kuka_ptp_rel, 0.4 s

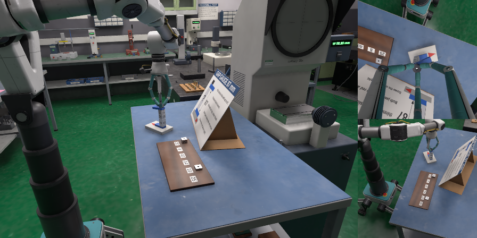R joints 101 -5 -122 69 -66 64 163, 501 171 143, 0 0 -100, 13 99 0, 17, tips 0 -16 199, 13 6 199, -12 9 199. Torso joints 481. Base. Camera 422 -883 498, 14 91 -38, 99 -17 -3

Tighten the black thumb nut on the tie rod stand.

PTP_REL {A1 0.19, A2 0.05, A3 -0.10, A4 0.36, A5 -0.25, A6 -0.36, A7 0.93}
GRIP(19.9)
SET_thumb({thumb_x 0.0, thumb_y -12.9, thumb_z 3.7})
SET_index({index_x 13.9, index_y 5.7, index_z 5.5})
SET_middle({middle_x -13.4, middle_y 13.4, middle_z 5.4})
